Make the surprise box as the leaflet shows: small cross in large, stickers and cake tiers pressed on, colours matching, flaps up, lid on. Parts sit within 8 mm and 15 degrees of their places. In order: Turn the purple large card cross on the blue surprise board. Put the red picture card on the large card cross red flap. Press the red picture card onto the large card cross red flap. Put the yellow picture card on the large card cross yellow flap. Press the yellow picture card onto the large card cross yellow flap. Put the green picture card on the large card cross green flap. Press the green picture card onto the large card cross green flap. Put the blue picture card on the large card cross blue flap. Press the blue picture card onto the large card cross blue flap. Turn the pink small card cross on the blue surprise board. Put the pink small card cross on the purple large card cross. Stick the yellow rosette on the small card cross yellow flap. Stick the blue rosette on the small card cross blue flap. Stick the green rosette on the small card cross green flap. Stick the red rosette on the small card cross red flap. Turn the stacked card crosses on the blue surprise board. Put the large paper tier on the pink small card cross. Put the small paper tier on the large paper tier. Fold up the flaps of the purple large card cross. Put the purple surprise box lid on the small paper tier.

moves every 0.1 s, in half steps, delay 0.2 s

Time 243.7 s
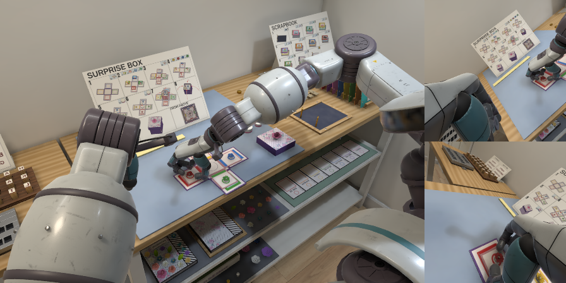C537 R482679436499600500406499533018t524531634i525586635m509554593e608595478 L451629377500600500544500410000t529446600i526440654m509445593e459614245

hold
hold
R502500500
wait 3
R500490500
R500480500
R500474500
R500476500
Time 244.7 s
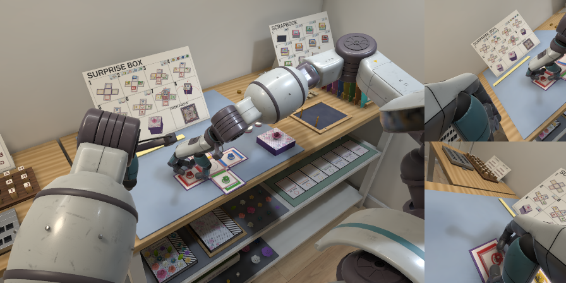C537 R482677436499600500406498533018t524531634i525586635m509554593e608594478 L451629377500600500544500410000t529446600i526440654m509445593e459614245

hold
R500494500
hold
hold
hold
R507470507500504500500e512474498
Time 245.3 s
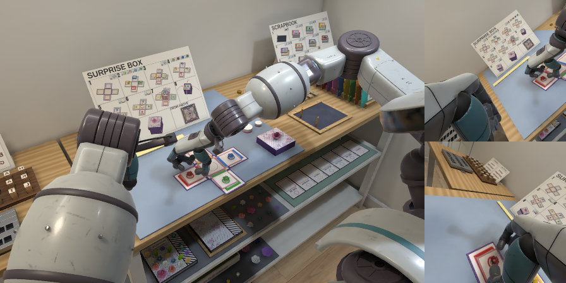C537 R482673436499600500406499533018t524531634i525586635m509554593e609592478 L451629377500600500544500410000t529446600i526440654m509445593e459614245

R519442518500512500500e522458497
R541426537500524500500e547454504
R566438553500534498500e564458507
R576440566500540498500e574458508
R580444570500542498500e573458504
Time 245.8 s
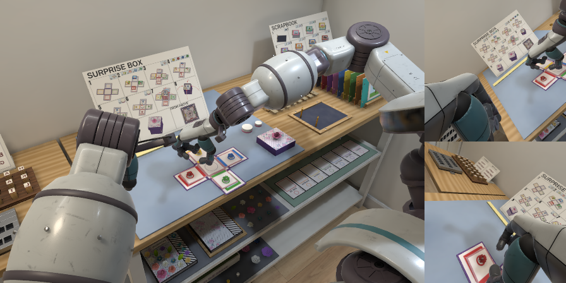C537 R488663440499600500410499543018t524531634i525586635m509554593e613586478 L451629377500600501544501410000t529446600i526440654m509445593e458615245

R580446570500544498500e571464502
R581450572500544498500e569468501
R583460571500544498500e569476501
R583468577500546498500e566478499
R586478579500546498500e560486498
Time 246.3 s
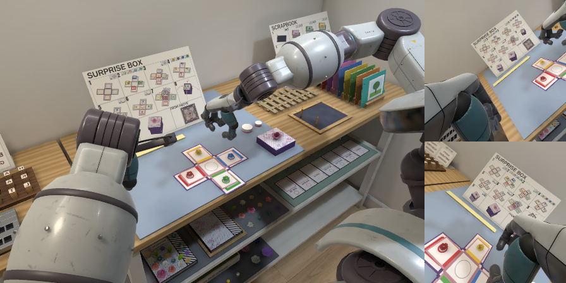C537 R508649458499600500432499573018t524531634i525586635m509554593e632577479 L451629377500600501544501410000t529446600i526440654m509445593e459614245

R586480581502546498500e561494500
R588488579502546498500e560528510
R583490577500544498500
R570494567500538498500
R554494553502528498500
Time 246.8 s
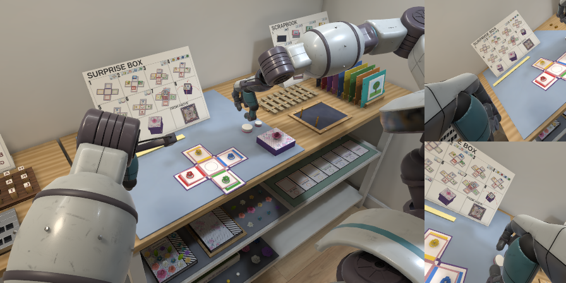C537 R529644477499600500465500594018t524531634i525586635m509554593e650576480 L451629377500600501544501410000t529446600i526440654m509445593e459614245

R530496528501516496500
hold
hold
hold
hold
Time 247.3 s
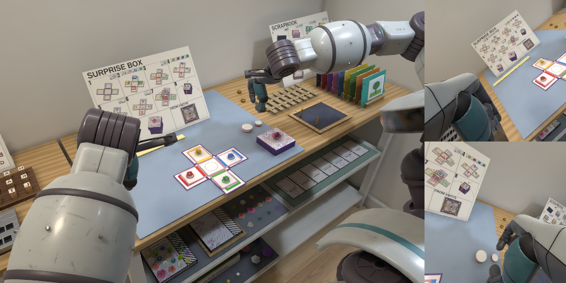C537 R539643486500600500481500598018t524531634i525586635m509554593e657580481 L451629377500600500545501410000t529446600i526440654m509445593e459615245

B497502501
B489508503
R500500498 B477516506
B464524510
B455530513
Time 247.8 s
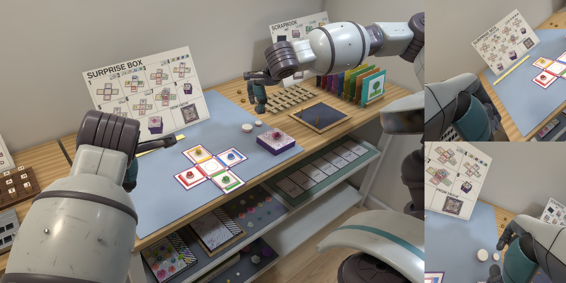C537 R538644484500600499481501598018t524531634i525586635m509554593e657579479 L451629374500600500545500411000t529446600i526440654m509445593e459615243

B451533514
B452532513
B457529511
B465523509
B476516507
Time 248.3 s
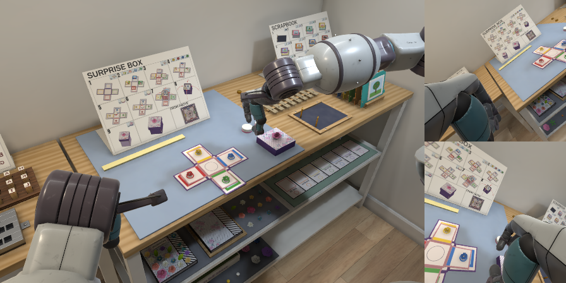C537 R532643455500600500477500597018t524531634i525586635m509554593e651579455 L450629341500600501548501413000t529446600i526440654m509445593e463615210

B489507504
hold
hold
hold
hold
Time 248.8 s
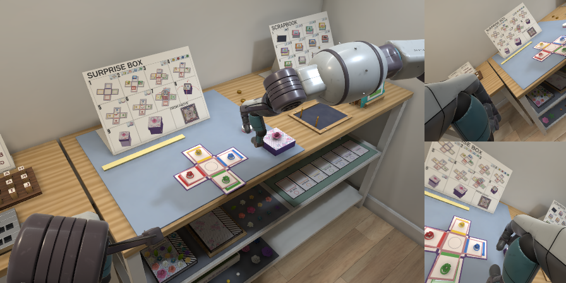C537 R530643440500600500475500597018t524531634i525586635m509554593e649579442 L450629325500600501550501414000t529446600i526440654m509445593e466614194

hold
hold
hold
hold
hold
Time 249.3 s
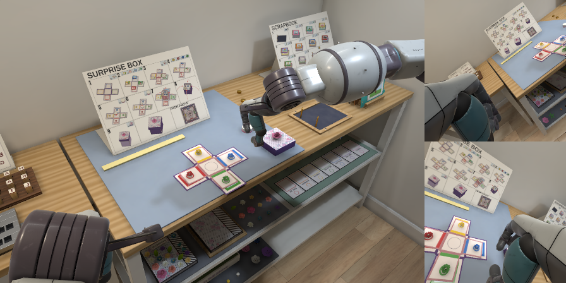C537 R530643441500600500475500597018t524531634i525586635m509554593e649579443 L450629325500600501550501414000t529446600i526440654m509445593e466615195

hold
Rt500499501i500502501
Rt500487510i499518506m499505512
Rt500463517i500543506m497528537
Rt498441506i503555501m497576545
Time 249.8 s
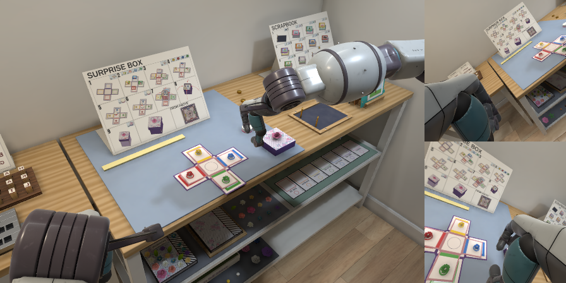C537 R530643441500600500475500597020t524530634i525587636m509554593e649579443 L450629326500600500550501414000t529446600i526440654m509445593e466615195

Rt497440488i506553490m498590528
Ri505531490m500571504
Rt499482486i503516492m501534493
Rm500517492
Rt501498497
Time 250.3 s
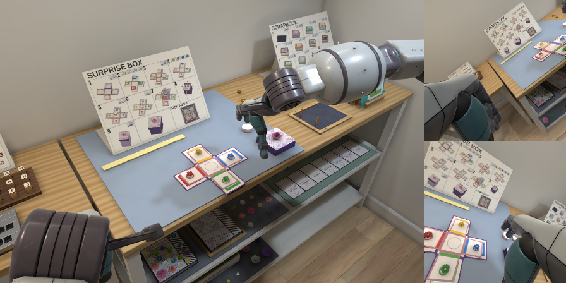C537 R530643441500600500475500597119t520459635i530656633m506648637e649579443 L450629326500600500550500414000t529446600i526440654m509445593e466615195

Rt500499498i500501499
Ri504496505m500497505
Rm500497505
Rm500497505
Ri500496504m500496505
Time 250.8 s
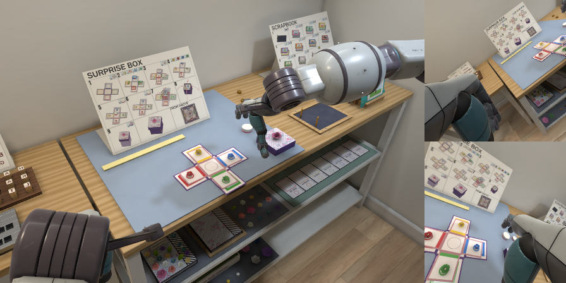C537 R530643441500600500475500597119t521455630i532658633m506658634e649579443 L450629326500600500550500414000t529446600i526440654m509445593e466615195

Ri500496504m500496505
Ri500496504m500496505
Ri500496504m500496505
Rm500496505
Ri500500501m500496504
